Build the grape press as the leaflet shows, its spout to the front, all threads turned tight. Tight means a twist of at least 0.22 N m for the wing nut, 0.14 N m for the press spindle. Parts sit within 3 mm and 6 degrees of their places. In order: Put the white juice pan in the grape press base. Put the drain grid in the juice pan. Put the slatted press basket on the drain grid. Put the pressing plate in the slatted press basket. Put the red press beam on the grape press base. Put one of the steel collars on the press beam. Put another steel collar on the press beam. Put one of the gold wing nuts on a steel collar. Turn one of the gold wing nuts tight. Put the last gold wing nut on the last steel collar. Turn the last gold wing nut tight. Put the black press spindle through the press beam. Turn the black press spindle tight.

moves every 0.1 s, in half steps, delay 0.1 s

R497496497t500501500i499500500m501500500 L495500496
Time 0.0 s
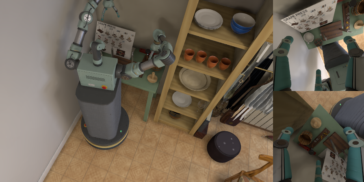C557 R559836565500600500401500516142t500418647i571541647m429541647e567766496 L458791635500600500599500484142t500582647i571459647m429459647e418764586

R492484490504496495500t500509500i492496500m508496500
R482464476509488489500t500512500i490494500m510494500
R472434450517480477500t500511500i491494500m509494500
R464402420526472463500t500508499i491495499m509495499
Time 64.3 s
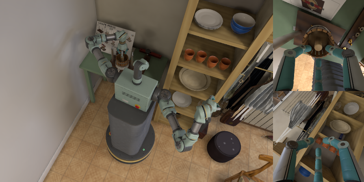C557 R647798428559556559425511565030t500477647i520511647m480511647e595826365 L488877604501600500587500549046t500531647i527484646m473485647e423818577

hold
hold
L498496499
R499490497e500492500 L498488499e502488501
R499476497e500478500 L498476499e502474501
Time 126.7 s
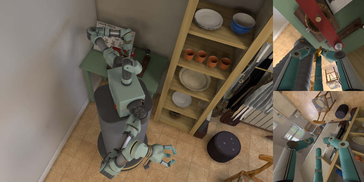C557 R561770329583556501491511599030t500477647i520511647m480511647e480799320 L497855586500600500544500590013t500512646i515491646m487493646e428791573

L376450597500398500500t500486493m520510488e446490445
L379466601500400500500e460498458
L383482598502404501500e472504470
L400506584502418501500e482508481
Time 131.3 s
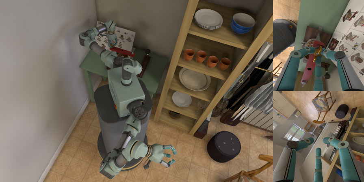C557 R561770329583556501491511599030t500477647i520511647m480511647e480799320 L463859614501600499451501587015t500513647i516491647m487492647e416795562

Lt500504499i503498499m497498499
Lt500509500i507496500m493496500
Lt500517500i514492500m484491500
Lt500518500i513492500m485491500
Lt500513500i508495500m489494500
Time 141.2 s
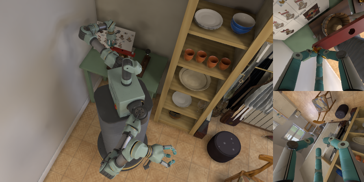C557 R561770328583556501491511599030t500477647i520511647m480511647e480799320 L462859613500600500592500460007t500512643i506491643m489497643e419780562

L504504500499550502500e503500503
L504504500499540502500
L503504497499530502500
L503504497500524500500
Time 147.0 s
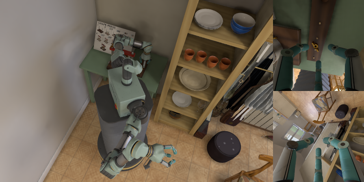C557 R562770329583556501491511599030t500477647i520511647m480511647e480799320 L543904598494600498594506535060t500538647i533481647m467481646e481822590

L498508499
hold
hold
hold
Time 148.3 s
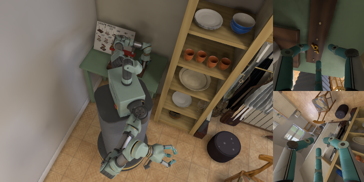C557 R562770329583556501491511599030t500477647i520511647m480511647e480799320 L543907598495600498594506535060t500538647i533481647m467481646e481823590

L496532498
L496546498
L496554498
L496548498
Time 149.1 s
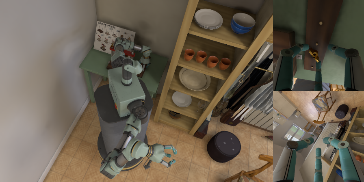C557 R562770329583556501491511599030t500477647i520511647m480511647e480799320 L542917598494600498593506535060t500538647i533481647m467481646e483829588

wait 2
Lt500495500i495503500m504502500
hold
Lt500495500i495503500m504502500
Lt500495500i495503500m504502500
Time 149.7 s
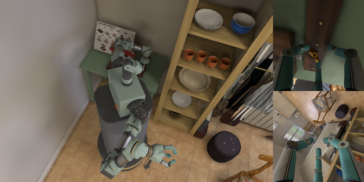C557 R562770329583556501491511599030t500477647i520511647m480511647e480799320 L542918598494600498593506535054t500535647i530483647m469482646e483829588

Lt500495500i499500500m500499500
Lt500498499i495502498m504502499
Lt500496499i491504497m508504498
Lt500497498m510505497
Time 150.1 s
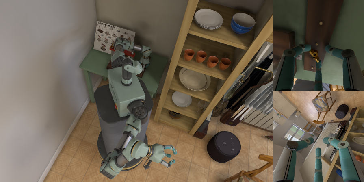C557 R562770329583556501491511599030t500477647i520511647m480511647e480799320 L542918598494600498593506535049t500529646i529484647m469483647e483829588

hold
hold
Li491502498m508502498
hold
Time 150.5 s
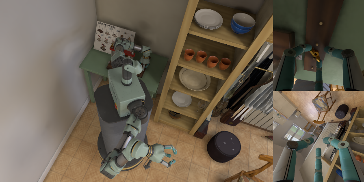C557 R562770329583556501491511599030t500477647i520511647m480511647e480799320 L542918598494600498593506535044t500526644i528487646m470486646e483829588

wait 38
L498490499
L498478499
L500452500
L501422498
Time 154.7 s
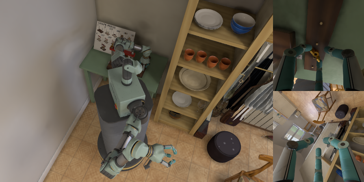C557 R562770329583556501491511599030t500477647i520511647m480511647e480799320 L542916598494600498593506535044t500526644i528487646m470486646e482829588

L499390497
L495364498
L488348497
L482340496
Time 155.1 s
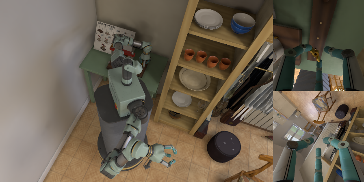C557 R562770329583556501491511599030t500477647i520511647m480511647e480799320 L542900598495600498593506535044t500526644i528487646m470486646e479821591

L473338496
L460340495
L445346495
L426356493499502502500
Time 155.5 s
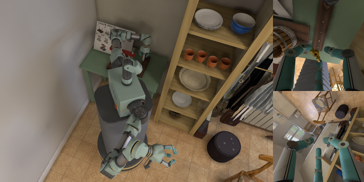C557 R562770329583556501491511599030t500477647i520511647m480511647e480799320 L538876598495600498593505535044t500526644i528487646m470486646e473809592

L411370492
L400384492
L402408493
L416432492500502500500
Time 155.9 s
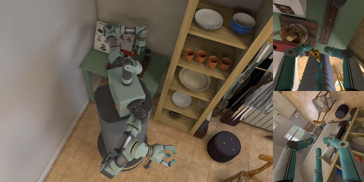C557 R561770329583556501491511599030t500477647i520511647m480511647e480799320 L525856597494600498594506535044t500526644i528487646m470486646e460797590

L439464494
L465490495
L486506498
L496512500
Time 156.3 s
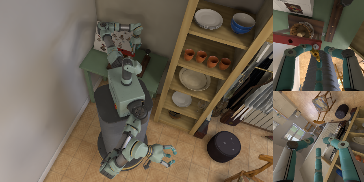C557 R561770329583556501491511599030t500477647i520511647m480511647e480799320 L515850596495600499594506534044t500526644i528487646m470486646e450788586

L500510500
hold
hold
hold
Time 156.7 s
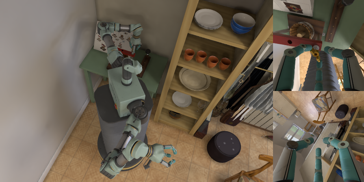C557 R561770329583556501491511599030t500477647i520511647m480511647e480799320 L515852596494600498594506534044t500526644i528487646m470486646e450788586

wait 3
L498498499
L494500499500500496500e487500494
L492504498501500494500
L492508498
L495510498
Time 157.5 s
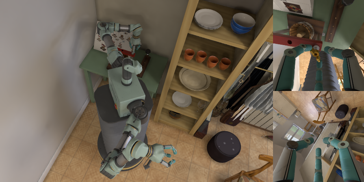C557 R561770329583556501491511599030t500477647i520511647m480511647e480799320 L515852596496600498594505534044t500526644i528487646m470486646e448788585

L498512499
L498512499
L500512500
L500512500
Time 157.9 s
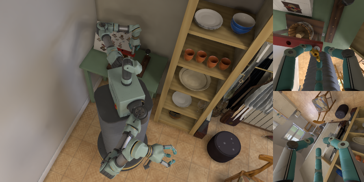C557 R561770329583556501491511599030t500477647i520511647m480511647e480799320 L514854596497600499594503534044t500526644i528487646m470486646e447788585

L500512500
L500512500
L499512497
L499510497
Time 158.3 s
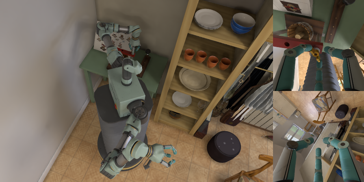C557 R561770329583556501491511599030t500477647i520511647m480511647e480799320 L514856596497600499594503534044t500526644i528487646m470486646e448788585

hold
hold
L500498500
hold
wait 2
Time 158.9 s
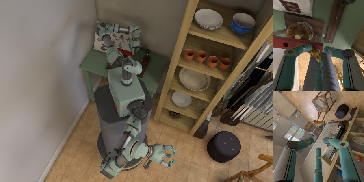C557 R561770329583556501491511599030t500477647i520511647m480511647e480799320 L514858596497600499594503534044t500526644i528487646m470487646e448788585

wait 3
Lt500501501i493501498
L498498499t500505501i498498499m504498499
Lt500510502i504494500m498495500
Lt500511502i506493501m496494501
Li506493501m496494501
Lt500504500i504497500
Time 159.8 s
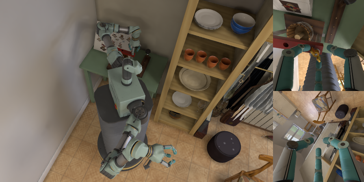C557 R561770329583556501491511599030t500477647i520511647m480511647e480799320 L514858596497600499594503534054t500535646i530483646m469483646e448788585

Lm499499500
hold
L499488497501500498500
L497468497
L490452489
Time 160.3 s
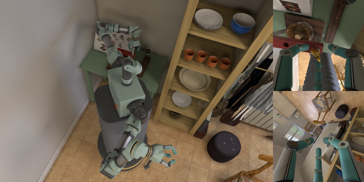C557 R561770329583556501491511599030t500477647i520511647m480511647e480799320 L514857596497600499594503534062t500539646i534480646m466480647e448788585

L479454475502500496500
L469476466502500495500
L471512467
L473534468
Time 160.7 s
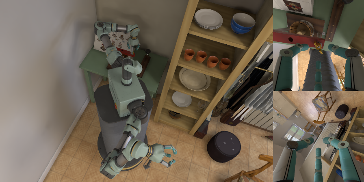C557 R561770329583556501491511599030t500477647i520511647m480511647e480799320 L511852593499600500594501534062t500539646i534480646m466480647e444785583

L474534462499502497500
L465520460
L447506467500504500500
L435500488500504500500
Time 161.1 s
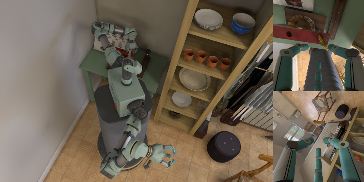C557 R561770329583556501491511599030t500477647i520511647m480511647e480799320 L507856588501600500594499533062t500539646i534480646m466480647e439783580

L433498518e450476460
L446498546500504500500e466490473
L476498566t500497500e495498496
L512500569500504500500t500497500e524510520
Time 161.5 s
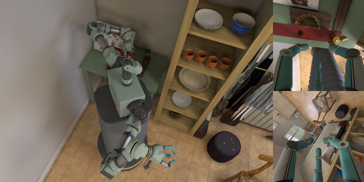C557 R561770328583556501491511599030t500477647i520511647m480511647e480799320 L498857588501600500595499531064t500541647i534480646m466480647e432779574

L547500557e549520538
L566500528e553530542
L572500491500502500500
L557500458500504500500t500503500
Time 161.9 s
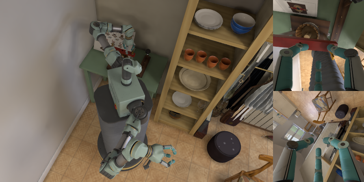C557 R561770329583556501491511599030t500477647i520511647m480511647e480799320 L503857598501600500596499529060t500535646i534480646m466480647e436781578

L528500434t500504500
L491498428500504500500t500504501
L457498441500504500500t500503501
L435498470500504500500
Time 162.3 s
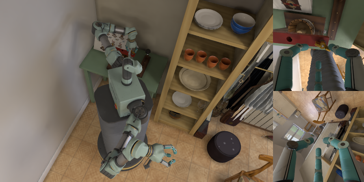C557 R561770329583556501491511599030t500477647i520511647m480511647e480799320 L508857590501600500596499528063t500540647i534480646m466480647e440783580

L429498507500504500500
L441498537t500497499
L468498565500504500500t500496499
L502498572t500495499e516510514
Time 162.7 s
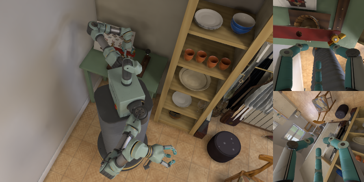C557 R561770328583556501491511599030t500477647i520511647m480511647e480799320 L498857589501600500597499526065t500542647i534480646m466480647e432778574

L537500563e538526533
L563500535500502500500
L572500500500504500500
L561500467
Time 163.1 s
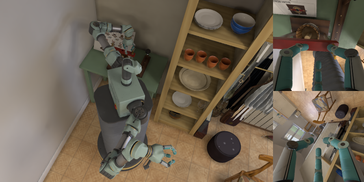C557 R561770329583556501491511599030t500477647i520511647m480511647e480799320 L502857598501600500597499524060t500536646i534480646m466480647e436780577

L536498440502504501500t500504501
L501498430502504501500
L466498436t500504500
L441498460500504500500
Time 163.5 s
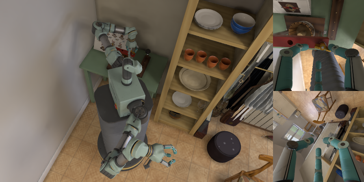C557 R562770329583556501491511599030t500477647i520511647m480511647e480799320 L507857590501600500598499522063t500540647i534480646m466480647e440783580

L427498495
L437498528498504499500t500497500
L458498558e479494484
L492500571500504500500t500495500e507508508
